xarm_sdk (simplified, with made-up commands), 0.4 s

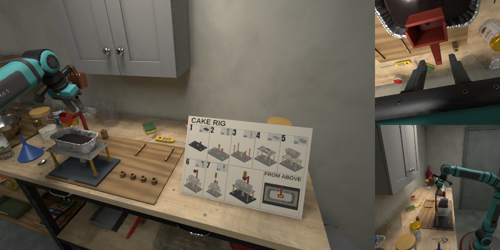R 571 -15 276, 33 -6 -94, 17 99 0, 44. Base. Camera -114 -593 611, 86 14 -49, 14 -99 -5
arm.set_servo_cartesian([571.3, -15.4, 275.6, -179.8, 19.6, 170.4])
arm.set_gripper_position(338)
base.move(0.0, 0.0, 0.0)

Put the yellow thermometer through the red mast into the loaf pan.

arm.set_servo_cartesian([591.0, -57.4, 296.4, -171.9, 15.3, 186.6])
base.move(0.0, -0.1, 0.0)
